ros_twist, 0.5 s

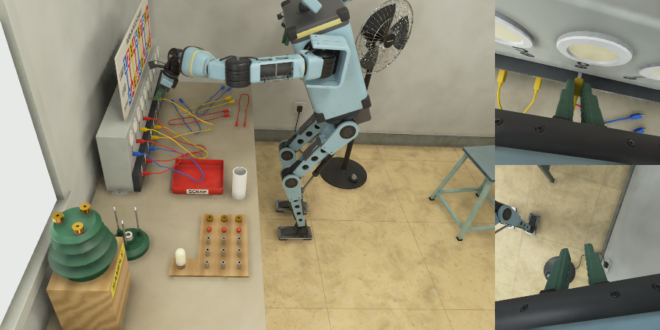R 108 -552 102, 22 12 -97, 49 -87 0, 22. L 715 174 148, 49 2 -87, 3 -100 -1, 11. Base. Camera 386 1773 1117, -4 -77 -64, -100 0 6

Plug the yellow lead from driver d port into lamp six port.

right_twist: {linear: {x: 0.000, y: 0.000, z: 0.000}, angular: {x: 0.00, y: 0.00, z: 0.00}}
right_gripper: {position: 0.022}
left_twist: {linear: {x: 0.035, y: 0.000, z: -0.001}, angular: {x: -0.01, y: -0.01, z: 0.00}}
left_gripper: {position: 0.000}
cmd_vel: {linear: {x: 0.000, y: 0.000}, angular: {z: 0.000}}
